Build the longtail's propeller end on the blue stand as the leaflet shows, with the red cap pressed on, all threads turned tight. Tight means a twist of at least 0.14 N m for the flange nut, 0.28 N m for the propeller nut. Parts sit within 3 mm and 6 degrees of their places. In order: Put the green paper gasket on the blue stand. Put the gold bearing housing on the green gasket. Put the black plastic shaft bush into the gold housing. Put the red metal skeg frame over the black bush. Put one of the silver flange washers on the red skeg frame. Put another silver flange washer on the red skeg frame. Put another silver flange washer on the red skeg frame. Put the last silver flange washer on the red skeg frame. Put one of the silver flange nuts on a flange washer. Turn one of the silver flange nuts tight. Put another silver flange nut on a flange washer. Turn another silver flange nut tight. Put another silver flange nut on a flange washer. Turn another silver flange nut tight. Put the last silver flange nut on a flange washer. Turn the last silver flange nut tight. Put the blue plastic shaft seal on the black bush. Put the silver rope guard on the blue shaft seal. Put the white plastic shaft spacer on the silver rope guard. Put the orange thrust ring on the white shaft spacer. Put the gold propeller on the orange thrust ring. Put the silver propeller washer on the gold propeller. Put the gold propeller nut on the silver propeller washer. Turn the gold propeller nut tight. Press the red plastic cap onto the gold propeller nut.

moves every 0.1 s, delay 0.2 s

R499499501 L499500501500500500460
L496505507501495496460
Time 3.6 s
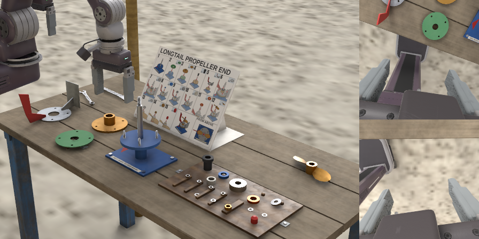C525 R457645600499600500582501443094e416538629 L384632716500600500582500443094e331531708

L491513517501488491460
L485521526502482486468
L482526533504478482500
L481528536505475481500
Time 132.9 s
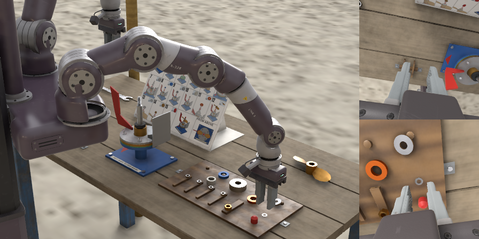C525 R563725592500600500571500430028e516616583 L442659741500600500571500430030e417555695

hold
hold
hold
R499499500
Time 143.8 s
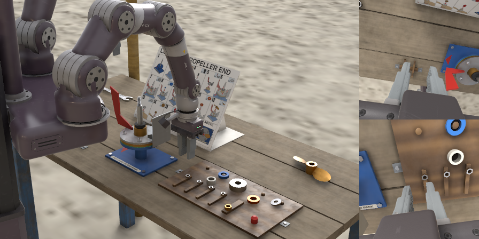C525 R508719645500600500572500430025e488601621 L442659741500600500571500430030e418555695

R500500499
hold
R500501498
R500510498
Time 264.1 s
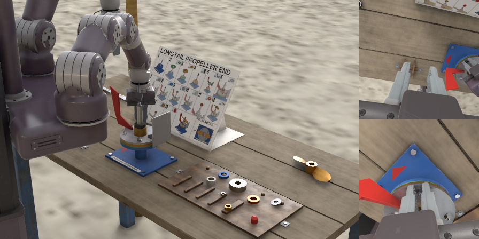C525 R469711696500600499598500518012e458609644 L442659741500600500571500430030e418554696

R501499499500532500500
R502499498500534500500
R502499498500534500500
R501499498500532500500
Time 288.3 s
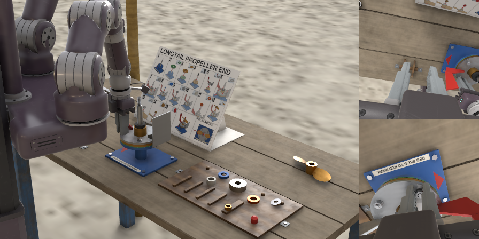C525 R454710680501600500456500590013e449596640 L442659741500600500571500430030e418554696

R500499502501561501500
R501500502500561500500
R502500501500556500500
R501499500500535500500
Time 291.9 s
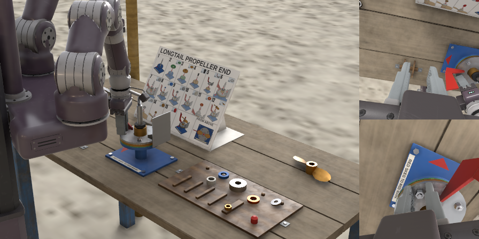C525 R454711681501600500496500600022e449597639 L442659741500600500571500430030e418554696

R501499497501444500500
R501499498501464500500
R500499498500490499478
R499499499500522500500
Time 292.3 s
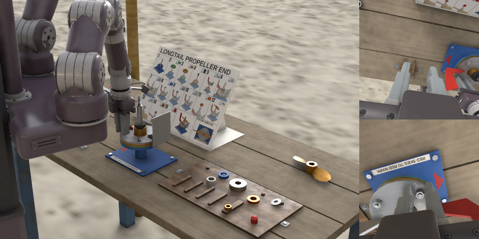C525 R454711680500600500422500563022e450596639 L442659741500600500571500430030e418554696

R498499501500547501500
R498499501500559501500
R498499502500561500500
R499499502500561500500
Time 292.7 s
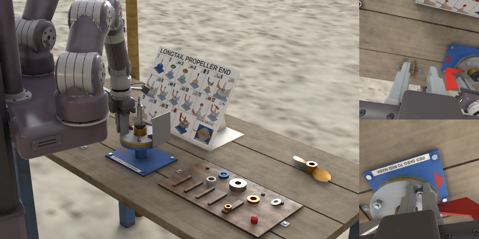C525 R454711680500600500456500590014e449596639 L442659741500600500571500430030e418554696

R500499502500560501500
R501499502500560501500
R501499502500556501500
R501499501501536500500
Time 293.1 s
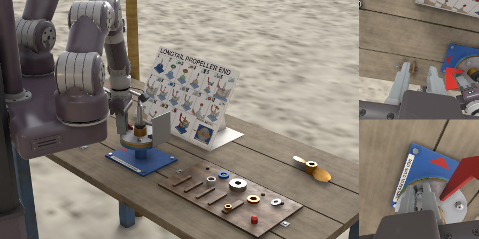C525 R454711681500600500542500591014e449597640 L442659741500600500571500430030e418554696

R500499500501510500510
R499499499501478500509
R498499498500452499500
R498499496500441499500
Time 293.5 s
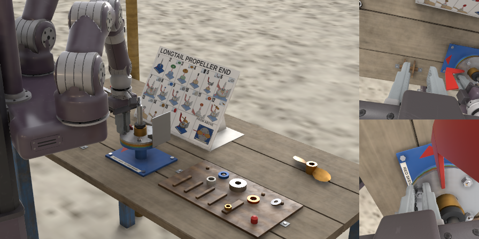C525 R454711682500600500573500569023e449597640 L442659741500600500571500430030e418554696

R499499495500440500500
R500499495500440500500
R500500495501439499500
R500500496501439499500
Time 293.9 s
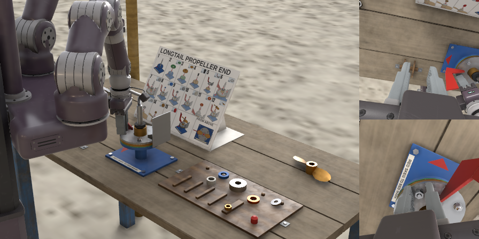C525 R454710681500600500486500599023e449597639 L442659741500600500571500430030e418554696

R501499496500444499500
R501499497500465500500
R500499498500491500478
R499499500500522500500
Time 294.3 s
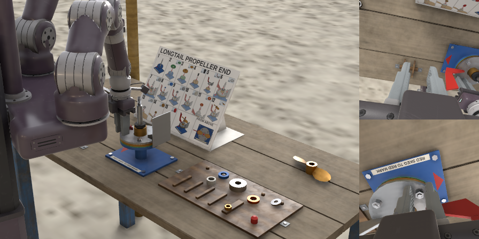C525 R454711680501600500424500565023e449596639 L442659741500600500571500430030e418554696

R498499501500547500500
R498499502500559501500
R499499502500560501500
R500499502501560500500
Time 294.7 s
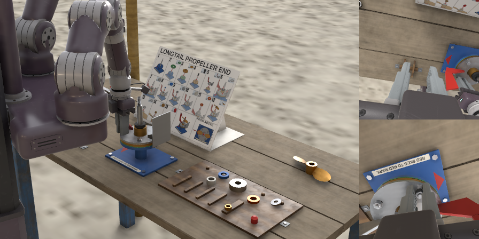C525 R454711680500600500467500594014e449597639 L442659741500600500571500430030e418554696

R500499502501561500500
R501499502500561501500
R501499501500556501500
R501499501500535500500
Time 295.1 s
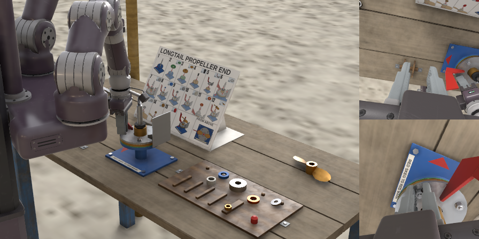C525 R454711682500600500553500585014e449597640 L442659741500600500571500430030e418554696

R500499500500509500510
R499499498501478500509
R498499497501453500500
R498499496500441499500
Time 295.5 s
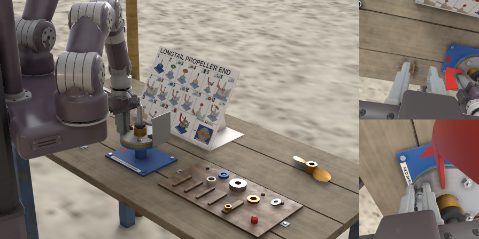C525 R454711682500600500572500569024e449597640 L442659741500600500571500430030e418554696

R499499496500440499500
R500499495500440499500
R500499496501440499500
R500499496501439500500
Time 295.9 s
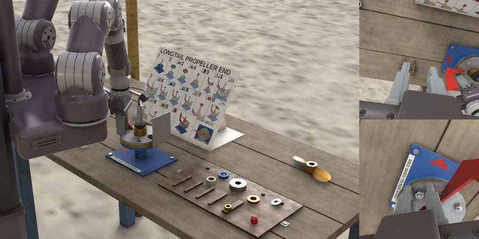C525 R454711681500600500486500599023e449597640 L442659741500600500571500430030e418554696

R501499496500443500500
R501500497500464499500
R500500498500491499477
R499499499500523500500
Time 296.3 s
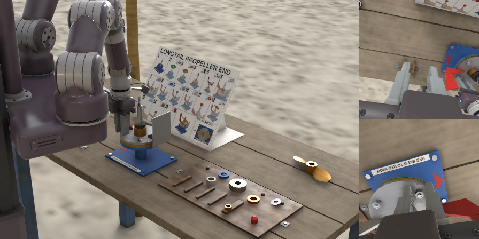C525 R454711680500600500424500565023e449596639 L442659741500600500571500430030e418554696

R498499501500547501500
R498499502500558501500
R499499502500561501500
R499499502500561501500
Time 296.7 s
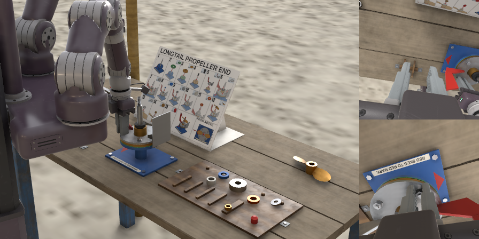C525 R454711680501600500456500590012e449596640 L442659741500600500571500430030e418554696

R500499502500561501500
R501499502500560501500
R501499501500556500500
R501499501500536500500
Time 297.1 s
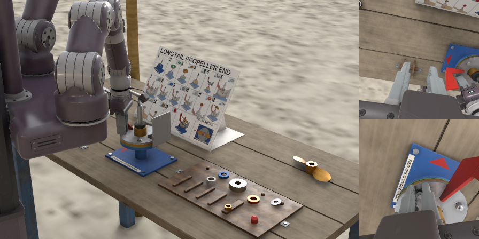C525 R454711681500600500543500590012e449597640 L442659741500600500571500430030e418554696

hold
R500499499501502500500
hold
hold
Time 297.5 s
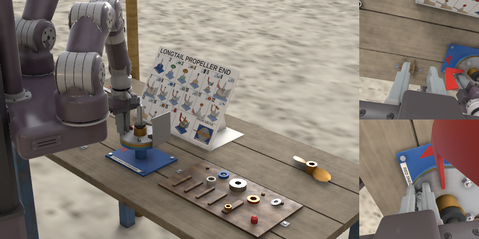C525 R454711682500600500576500564012e450597640 L442659741500600500571500430030e418554696

R499498498500475500510
R498498497500450499500
R498498497501440499500
R499499496501440499500
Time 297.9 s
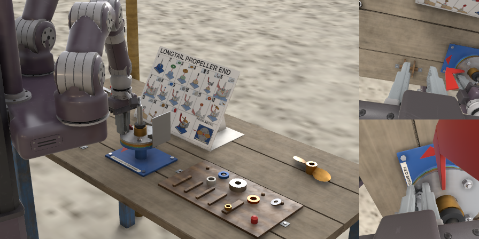C525 R454711682500600500559500581022e449597640 L442659741500600500571500430030e418554696

R500499496500440499500
R500499496500440499500
R500499496500439500500
R501499496500443500500
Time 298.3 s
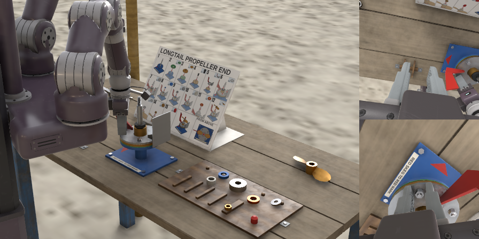C525 R454711681501600500475500597022e449596640 L442659741500600500571500430030e418554696

R501500497500464500500
R500500498500491500478
R499499500500523500500
R498499501501547500500
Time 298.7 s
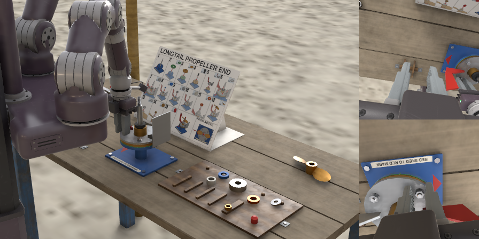C525 R454711680500600500421500562022e450596639 L442659741500600500571500430030e418554696

R498499502501558500500
R499499502500561501500
R500499502500561501500
R500499502500560501500
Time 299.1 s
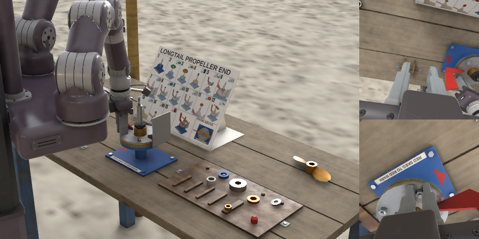C525 R454711680501600500477500597014e449597640 L442659741500600500571500430030e418554696

R501499502500560500500
R502499501500557500500
R501499500500536501500
R500499499500509500510
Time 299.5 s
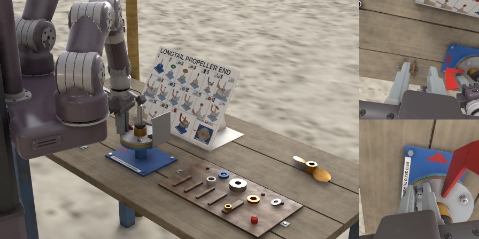C525 R454711682501600500561500579014e449597640 L442659741500600500571500430030e418554696

R499499498500478500508
R499499497501453500500
R498499496501441500500
R498499496500439499500
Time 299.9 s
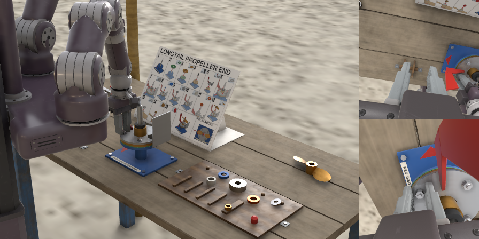C525 R454711682500600500550500587022e449597640 L442659741500600500571500430030e418554696

R499499496500440499500
R500499496500440499500
R501499496501440499500
R501499496501444500500
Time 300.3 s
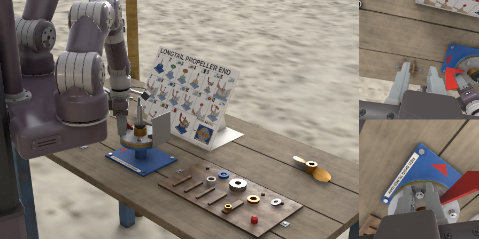C525 R454711681500600500475500597022e449596640 L442659741500600500571500430030e418554696

R501499497500464500500
R500499498500490500478
R499499500500522500500
R498499501500547500500
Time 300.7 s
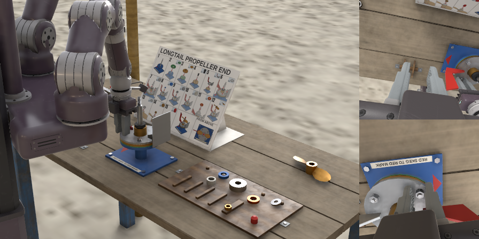C525 R454711680500600500422500563014e450596639 L442659741500600500571500430030e418554696

R498499501500559500500
R499499502500561501500
R499499502500561501500
R500499502500560501500e500505498 Le500501502
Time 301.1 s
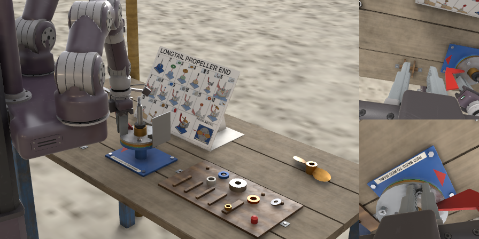C525 R454711681501600500477500597012e449596640 L442659741500600500571500430030e418554696

R501499502501560500500
R501499501501557500500
R501499501500536500500
hold
